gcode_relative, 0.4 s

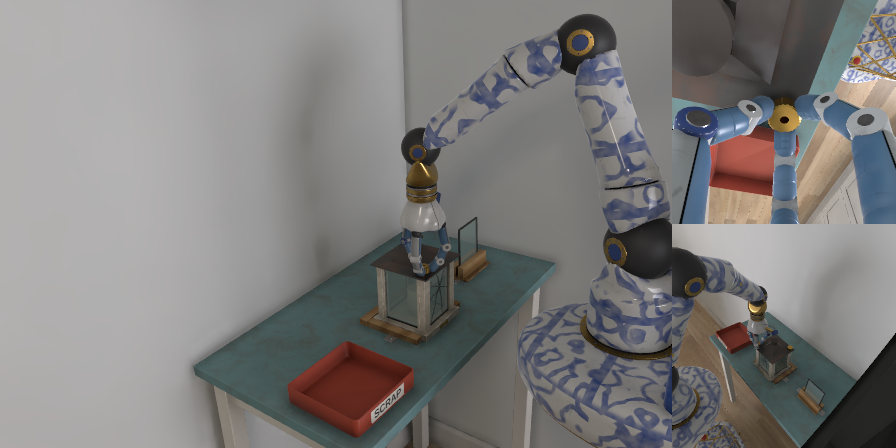R 450 46 172, 0 0 -100, -97 25 0, 17, tips 0 -17 146, 16 9 147, -13 8 146. Base. Camera -167 1001 773, 61 -69 -40, -77 -64 -7

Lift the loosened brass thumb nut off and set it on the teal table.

G91 G1 X0.1 Y0.1 Z0.5 A-0.1 B0.1 C14.0 S2.9
M100 (index) -0.1 -1.6 -0.5
M100 (middle) -0.3 0.8 1.1
